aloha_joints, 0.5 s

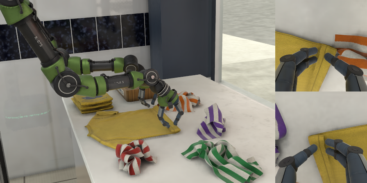R joints -7 18 72 -16 -46 -157, 666 -174 43, 11 0 -99, -98 17 -11, 17, tips 0 -17 144, 12 17 146, -12 17 146. L joints -14 20 69 -23 -47 -146, 665 110 43, 11 0 -99, 98 17 11, 14, tips 0 16 144, 12 -16 145, -12 -15 146. Torso joints 721. Base. Camera 137 -1485 644, 27 91 -30, 95 -30 -5
[-0.246, 0.347, 1.204, -0.393, -0.824, -2.553, 0.11, 0.000, 0.016, 0.144, 0.012, -0.016, 0.145, -0.012, -0.015, 0.146, -0.118, 0.309, 1.260, -0.271, -0.794, -2.732, 0.14, 0.000, -0.017, 0.144, 0.012, 0.017, 0.146, -0.012, 0.017, 0.146, 0.721, 0.000, 0.000, 0.000]

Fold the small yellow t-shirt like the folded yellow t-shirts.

[-0.240, 0.398, 1.116, -0.337, -0.890, -2.597, 0.16, 0.000, 0.019, 0.145, 0.012, -0.018, 0.146, -0.012, -0.018, 0.147, -0.113, 0.355, 1.180, -0.234, -0.869, -2.765, 0.16, 0.000, -0.019, 0.145, 0.012, 0.018, 0.147, -0.012, 0.019, 0.147, 0.721, 0.000, 0.000, 0.000]
